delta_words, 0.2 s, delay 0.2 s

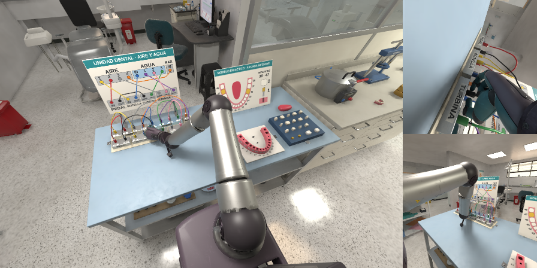R -289 744 651, -17 40 90, -99 -3 -17, 10, tips 17 30 106, 18 65 107, 6 44 66, -10 42 58, -22 41 52. Base. Camera 1605, 0 77 64, 100 0 0

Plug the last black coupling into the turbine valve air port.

R right 2 up 3 near 9 open 1t501499500i500500501m500499507r500499506l501499505 B500500500
